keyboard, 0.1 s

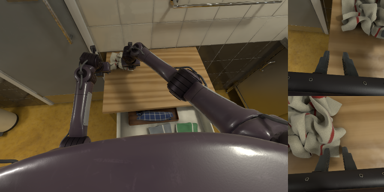R -83 633 568, -3 91 40, 99 -1 11, 27. L -241 574 472, -4 90 44, 99 0 10, 29. Base. Camera 784, 0 88 47, 100 0 0

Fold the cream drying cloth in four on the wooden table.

R> a1
